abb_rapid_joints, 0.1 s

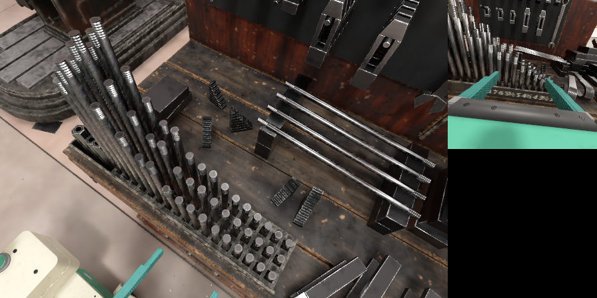R joints 31 57 -104 137 -155 30 -149, 322 490 159, 0 98 -17, 100 0 0, 128. Camera 401 512 722, -27 41 -87, 83 56 0
MoveAbsJ [31.3,56.8,-103.7,136.9,-154.6,29.5,-148.6], vmax, fine, tool0;
g_MoveTo 128.0;

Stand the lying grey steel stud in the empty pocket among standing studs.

Stop;
